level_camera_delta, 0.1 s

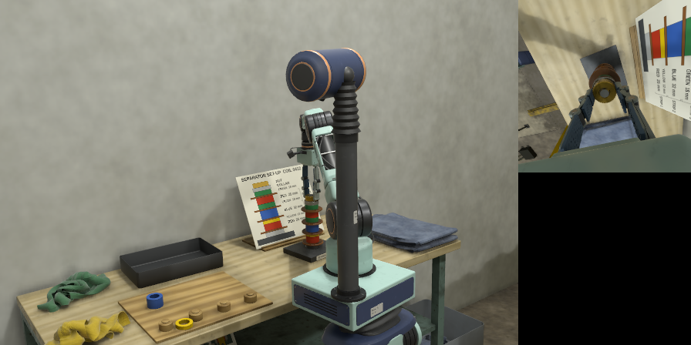R 177 568 2117, 0 100 -1, -56 1 83, 47. Base. Camera 1674, -1 22 98, 100 5 0

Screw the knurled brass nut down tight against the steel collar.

R500500500500508500491 B500500500
